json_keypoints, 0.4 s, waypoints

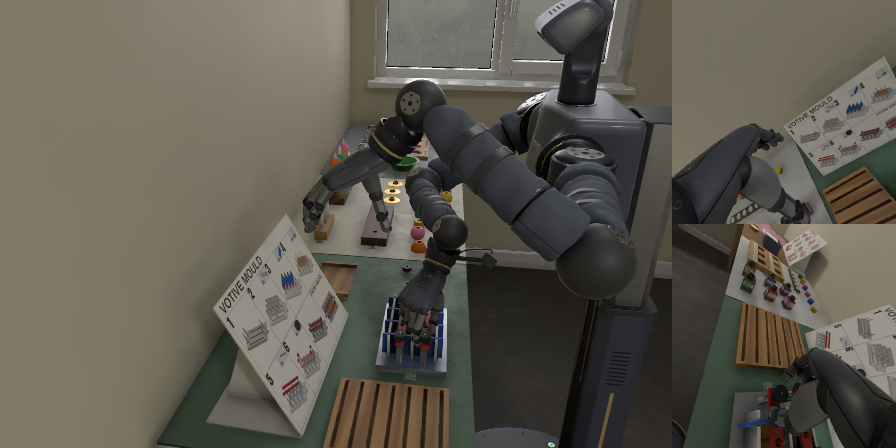R 320 206 93, 0 0 -100, 50 87 0, 24, tips 15 20 124, 15 74 125, 7 44 74, -10 39 64, -22 39 58. L 449 400 426, 0 0 -100, -100 0 0, 96, tips 15 12 123, 21 -106 124, 4 -106 125, -13 -107 122, -28 -104 102. Base. Camera 319 1250 813, 16 -90 -41, -98 -17 -1
{"right": {"points": [319.8, 206.3, 213.1, 308.8, 186.8, 93.2, 331.0, 225.1, 93.1], "thumb": [15.2, 19.7, 124.4], "index": [15.2, 74.2, 125.3], "middle": [6.6, 43.7, 73.6], "ring": [-9.8, 39.4, 64.4], "little": [-21.8, 39.4, 58.2]}, "left": {"points": [449.4, 399.7, 546.4, 391.4, 399.5, 426.4, 507.4, 399.5, 426.5], "thumb": [15.1, 12.0, 123.1], "index": [21.1, -105.7, 124.2], "middle": [4.0, -106.2, 125.3], "ring": [-12.5, -106.9, 121.5], "little": [-28.1, -104.4, 102.2]}, "base": [0.0, 0.0, 0.000]}

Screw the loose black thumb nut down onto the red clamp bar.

{"right": {"points": [324.2, 213.6, 214.8, 313.0, 194.0, 94.9, 335.3, 232.5, 94.8], "thumb": [15.4, 20.2, 124.4], "middle": [6.6, 43.6, 73.2], "ring": [-9.8, 39.8, 65.8], "little": [-21.7, 39.4, 58.7]}, "left": {"points": [449.6, 399.9, 546.3, 391.6, 399.8, 426.3, 507.6, 399.8, 426.3]}}
